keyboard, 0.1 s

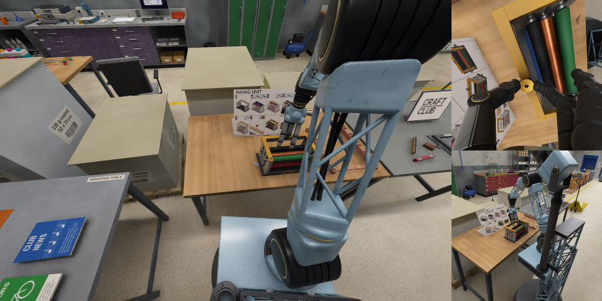R 338 597 593, 0 100 -2, -29 -2 -96, 21, tips 0 -24 175, 30 95 176, 0 20 177, -30 99 175. Base. Head 3 52. Camera 769, 0 79 62, 100 0 0

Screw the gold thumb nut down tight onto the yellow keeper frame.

> x15 thumb 0 -10 6 middle 0 15 13
